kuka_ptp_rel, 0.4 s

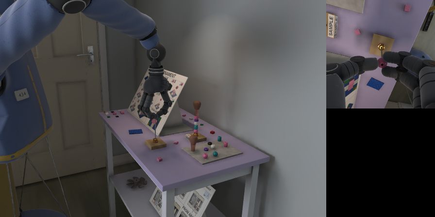R joints 124 20 -113 108 -71 27 -48, 699 -10 129, -1 0 -100, -73 -69 1, 6, tips 0 -15 158, 15 13 160, -15 13 160. Torso joints 455. Base. Camera 821 -1088 508, -8 95 -30, 100 9 0

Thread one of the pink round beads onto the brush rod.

PTP_REL {A1 -0.51, A2 0.02, A3 -0.13, A4 0.18, A5 0.23, A6 -0.61, A7 0.18}
GRIP(0.0)
